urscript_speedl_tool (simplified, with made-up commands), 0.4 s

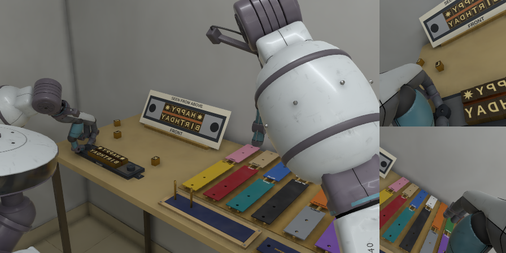R 176 275 670, 0 100 0, 64 0 77, 119, tips 21 -14 152, 30 130 154, 6 130 155. L -356 550 1131, 0 100 2, -39 2 -92, 8, tips 24 -37 133, 27 -75 135, 9 -54 87. Base. Camera 562, 0 38 92, 100 -1 0

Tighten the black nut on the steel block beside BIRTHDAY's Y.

right: speedl(in_tool([0.000, 0.000, 0.000, 0.00, 0.00, 0.00]), a=5)
right: rq_move(0)
right: set_thumb([0.000, 0.000, 0.000])
right: set_index([0.000, 0.000, 0.000])
right: set_middle([0.000, 0.000, 0.000])
left: speedl(in_tool([0.001, -0.001, 0.001, 0.00, 0.02, 0.21]), a=5)
left: rq_move(255)
left: set_thumb([0.000, 0.000, 0.000])
left: set_index([0.000, 0.000, 0.000])
left: set_middle([0.000, 0.000, -0.012])
set_base([0.000, 0.000, 0.000])
